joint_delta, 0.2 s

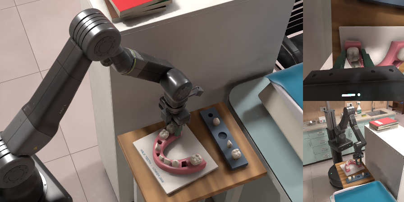R joints 6 52 82 0 46 0, 582 -121 59, 0 0 -100, -10 -100 0, 41. Torso joints 443. Base. Camera -122 -786 1462, 41 45 -79, 75 -66 2

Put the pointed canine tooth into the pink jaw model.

R499480498500522501500 B500500500
